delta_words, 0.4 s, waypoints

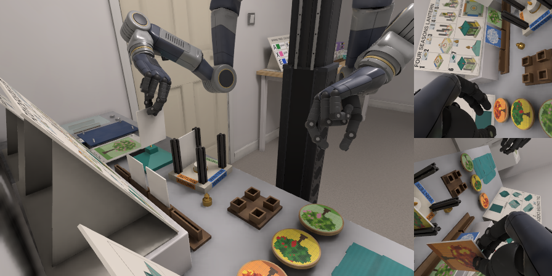R -157 201 624, -28 90 -35, 79 1 -61, 0, tips 15 39 124, 24 53 126, 6 52 125, -10 42 56, -22 42 51. L 221 218 418, -14 88 -45, 99 8 -15, 22, tips 15 -28 124, 23 -65 125, 6 -65 125, -10 -40 66, -21 -39 60. Base. Camera 1204, -3 42 91, 100 6 0

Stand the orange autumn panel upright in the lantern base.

R right 36 up 24 near 6 ccw 28t501513495i498493497m499494497r500499501l500500500 L right 0 close 1t500500501i500500500m500500500r500500500l500500500 B500500500
